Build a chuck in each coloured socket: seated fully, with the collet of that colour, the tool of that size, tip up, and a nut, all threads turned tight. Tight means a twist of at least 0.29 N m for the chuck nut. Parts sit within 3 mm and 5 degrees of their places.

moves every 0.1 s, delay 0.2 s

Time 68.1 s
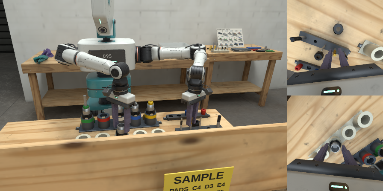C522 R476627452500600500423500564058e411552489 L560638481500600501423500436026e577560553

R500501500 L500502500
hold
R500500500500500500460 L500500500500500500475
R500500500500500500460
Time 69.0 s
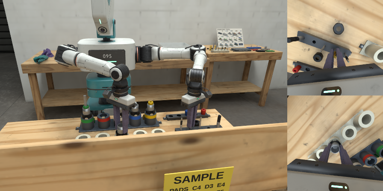C522 R476628452500600500423500564036e411552489 L560639481500600500423500436012e577561553

R500500500500500500490
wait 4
R500490500 L500493500
R500478500 L500485500
R500465499 L500477500
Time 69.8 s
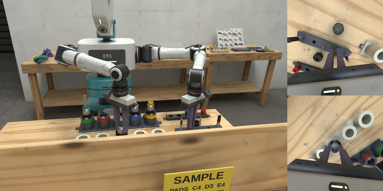C522 R476628452500600500423499564036e411552489 L560638481500600500423500436012e577561553

R500458502500499499500 L498472501
R495457508500493499500 L491464505
R489462517499487500500 L482458511
R481477529499484500500 L469464517e500487507
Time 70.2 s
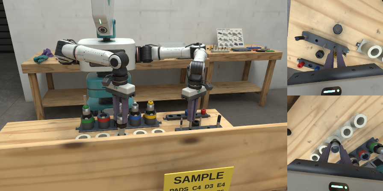C522 R475611454500600500420500560036e410544491 L558626482500600500423500436012e577558554

R475491539500485500500 L460474523
R473498542501486500500e460485500 L456479525
R473499543501486501500e464487502 L455480525
R473499543501486501500e467490503 L455480526
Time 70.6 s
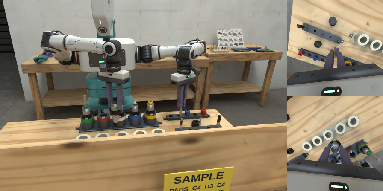C522 R465606469501600499408501540036e393536491 L542613490500600500423500436012e577553557

R473499543501486500500e469492504 L454481526
R473499542501486500500e471494505 L454483525
R475499540501487500500e475495505 L456485524
R480499532501490501500e481497504 L462491520
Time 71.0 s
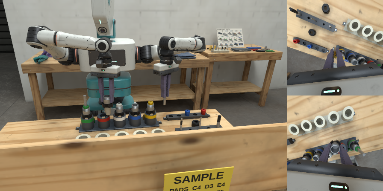C522 R453606487501600499402501519036e378532492 L522604502501600500423500436012e575548554

R486499523501493501500e488498503 L471497515
R493499513501496500500e494499502 L485500508
Re498499501 L495500503
hold
